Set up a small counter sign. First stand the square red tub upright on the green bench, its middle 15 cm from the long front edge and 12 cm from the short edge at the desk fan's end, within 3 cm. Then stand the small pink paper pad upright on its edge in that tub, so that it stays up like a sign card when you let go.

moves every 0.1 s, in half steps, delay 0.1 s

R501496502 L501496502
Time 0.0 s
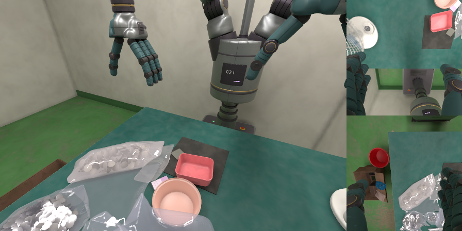C531 R455550429500600501589500455202t500381732i537616735m500616735r463616735e494402515 L588530355500600500411500545202t500620732i537383734m500383734r463383734e637392443

Ri500504499r500504499
R502496500i500517493r500517493
Ri500527487r500527487
Ri500531483r500531483
Ri500522486r500522486
Ri500520485r500520485
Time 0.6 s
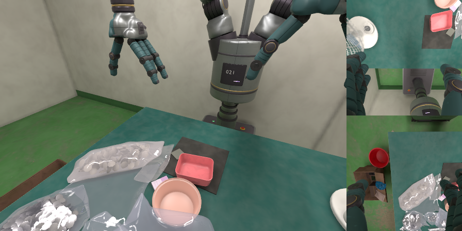C531 R455550429500600501589500455202t500381732i537648719m500616735r463648719e494403515 L588529355500600500411500545202t500620732i537383734m500383734r463383734e637392443

Ri500513489r500513489
hold
Rt500501500
R510498492t500506500m500494500 L503498513
R522498477500498500500t500511500m500489500 L501498529
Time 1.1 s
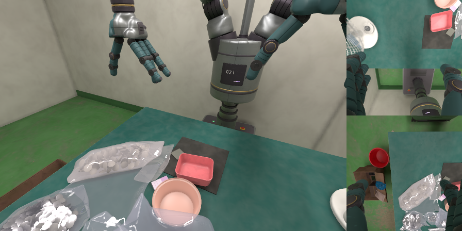C531 R455550428500600501589500455202t500383732i537659712m500614735r463659712e495403515 L588530356500600500411500545202t500620732i537383734m500383734r463383734e637392444

R537500460500496500500t500511500m500489500 L502496542
R548502446500496502500t500509499m500490499 L501496548
R557504436500496502500t500507499m500489499 L500494549
R564504423500494502500t500506500m500489500 L500496551
R567504420500494500500t500507500m500495500 L500496549
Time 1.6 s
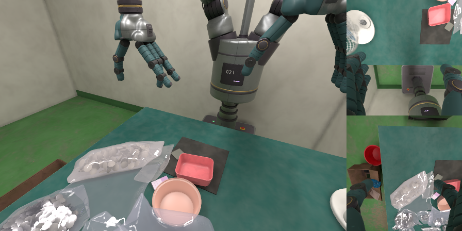C531 R465551415500600501591501458172t500396732i537659712m500596734r463659712e497406507 L587530367500600499411500545202t500620732i537383734m500383734r463383734e639387449

R569504418498494500500t500508500m500497500 L500498549
R569504420498494500500t500498500i500505495m500496500r500505495 L500496549
R569504420498494501500t500499501i500502498m500491501r500502498 L500496551
R567506420498494501500t500502500i500506495m500501500r500506495 L501496548
R567506420496494501500t500503500m500501500 L501496539
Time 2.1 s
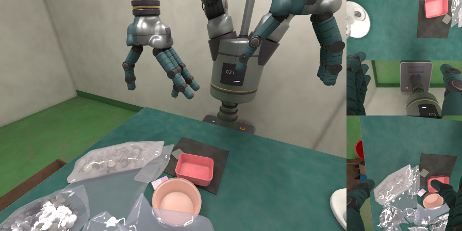C531 R483553393500600502593501463159t500400733i537657713m500588735r463657713e504414491 L587530379499600499411500545202t500620732i537383734m500383734r463383734e642382456

R567506420496494501500t500505499i500506494m500504499r500506494 L502496525
R567504420496494501500i500504496m500502500r500504496 L499496512
R567504420498494500500i500504496r500504496
R567506418496494499500i500506494
R567508420496494501500i500506494r500506494
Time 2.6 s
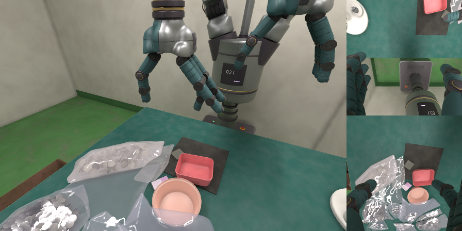C531 R502556368501600502595500468158t500406732i537660710m500592735r463660710e516429472 L587530384500600499411500545202t500620732i537383734m500383734r463383734e643380459

R566506421496494501500i500506494 L501496502
R563504427496494501500r500504496
R556504431496494501500r500504496
R547502443r500504496
R536502455498496501500r500504496
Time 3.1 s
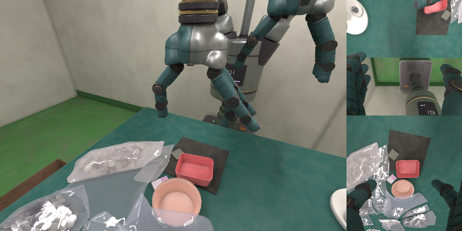C531 R518558349501600501596500473158t500406732i537660711m500592735r463659711e530447458 L587530384500600500411500545202t500620732i537383734m500383734r463383734e643380459

R521500472r500504496
Rr500504496
R498496501r500504496
Rr500504496
R499496504r500504496
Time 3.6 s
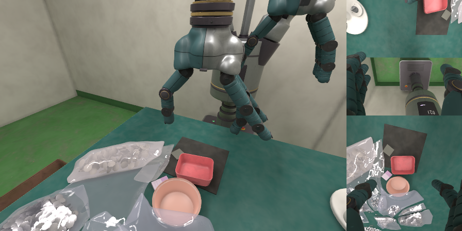C531 R520558345500600501597500474158t500406732i537660711m500592735r463656714e534452455 L587530384500600500411500545202t500620732i537383734m500383734r463383734e643380458

Rr500504496
Rr500504496
R500494508r500506495 L499494504
L499492506
hold
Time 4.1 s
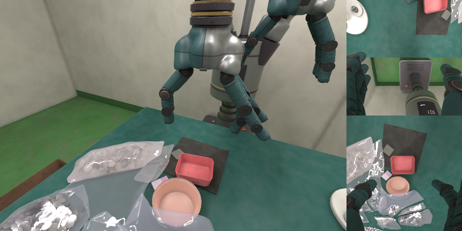C531 R521558345500600500597500474158t500406732i537660711m500592735r463655715e534450455 L587529384500600500411500545202t500620732i537383734m500383734r463383734e643380459

Rr500506494 L499496504
Rr500506494
R499498504 L500498502
R499504504r500509492e503520497 L500504502e496514491
R499516506e503532497 L499516504e496526491
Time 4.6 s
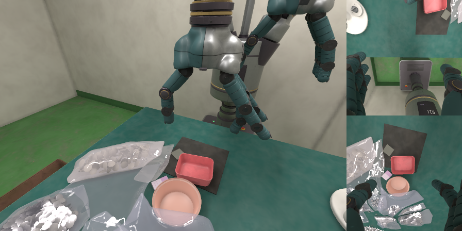C531 R520558345500600500597500474158t500406732i537660711m500592735r463656714e534451455 L587530384500600500411500545202t500620732i537383734m500383734r463383734e643380459

R501530504e503550495 L499532504e494540492
R501542504r500504496e503560495 L500544502e492548492
R500550502r500506494e501564494 L500550502e490552489
R499546504r500506494e501560494 L500544502e492548492
R499538504r500506494e503556495 L499536504e493546494
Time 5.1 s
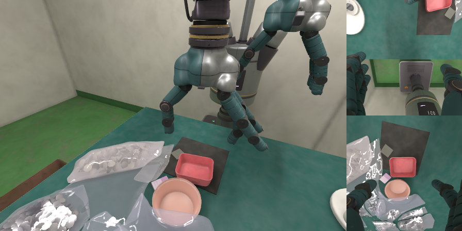C531 R520570345500600500597500474158t500406732i537660711m500592735r463658712e533461455 L587542384500600500411500545202t500620732i537383734m500383734r463383734e643391458

R501534504r500506494e503556495 L501534504e495546495
R501534504e503558495 L501536504e496546493
R499534504r500507494e503556495 L500534502e496546493
R499536504r500507494e503556495 L498536501e494546492
R501536504e503556495 L500536502e493546494
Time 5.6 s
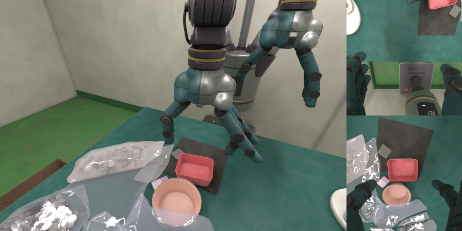C531 R520580346500600500597500474158t500406732i537660711m500592735r463659711e533470455 L587551384500600500411500545202t500620732i537383734m500383734r463383734e643399458

R501538502r500504496e503558495 L499538504e493546494
R500534502e503556495 L499534504e495546495
R499532504e503556495 L500532502e495546495
R499524504r500504496e503552497 L500524502e499544498
R499512504r500505495e503538497 L500512502e497530497
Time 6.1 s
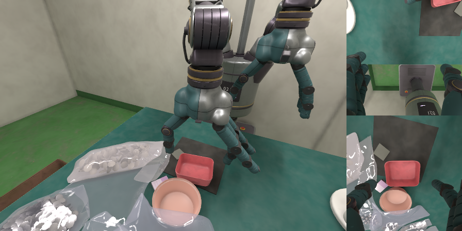C531 R520591345500600500597500474158t500406732i537660711m500592735r463660710e533482455 L587562384500600500411500545202t500620732i537383734m500383734r463383734e643412458

hold
hold
hold
Rr500506495
hold
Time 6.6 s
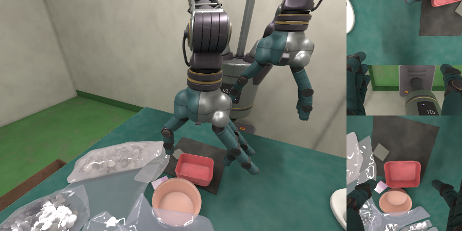C531 R520591346500600500597500474158t500406732i537660711m500592735r463661710e533483455 L587562384500600500411500545202t500620732i537383734m500383734r463383734e643413459

Rr500503497 Li500496498r500496498
Li500482492r500482492
Li500469484r500469484
Li500470483r500470483
Li500472481r500472481
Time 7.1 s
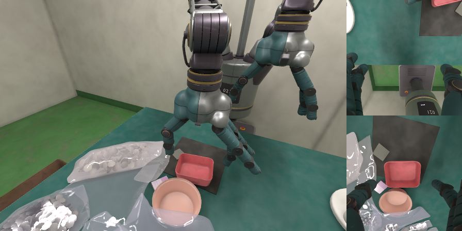C531 R520591346500600500597500474158t500406732i537660711m500592735r463664706e533483455 L587562384500600500411500545202t500620732i537355720m500383734r463355720e643413458

Li500481486r500481486
Li500490492r500490492
Li500496497r500496497
Rt500501500i500504496m500499500 Li500499499r500499499
R501510504t500506500m500494500
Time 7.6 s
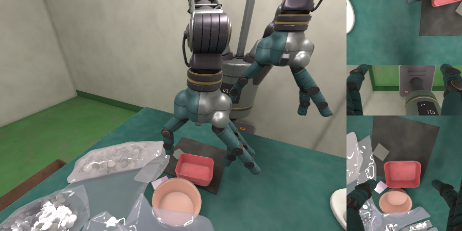C531 R520591346500600500597500474158t500406732i537660711m500592735r463664706e533483455 L587562384500600500411500545202t500619732i537335706m500383734r463335706e643413458

R501532506t500512500m500488500
R500554508m500488500
R498562510t500507500m500488500
R500556510t500505500m500488500
R498542508t500505500m500488500
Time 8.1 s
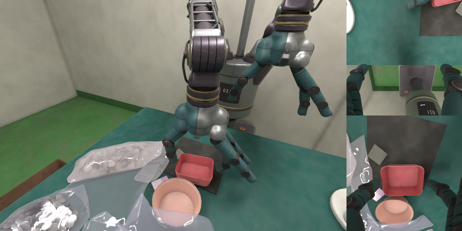C531 R520604347500600501597500474129t500417732i537658712m500575735r463664706e533488454 L587562384500600500411500545202t500619732i537336707m500383734r463336707e643413458

R501522506t500507500m500488500
R499506504t500509500m500495500
Rt500498500m500499500
Rt500499501i500503497m500496500r500495505
Rt500499500i500499500r500490508
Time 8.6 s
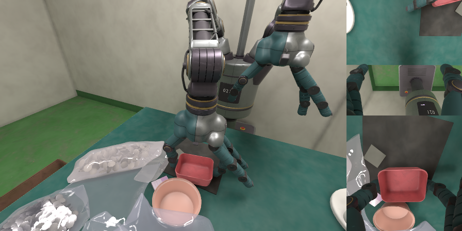C531 R520608347500600500597500474119t500421732i537658712m500568735r463664706e532489454 L587562384500600500411500545202t500619732i537336707m500383734r463336707e643413458

Rt500503500i500499501m500494500r500490508
Rt500504500i500500499r500492506
Rt500504500i500502499r500492506
Rr500492505
Ri500502498r500494504
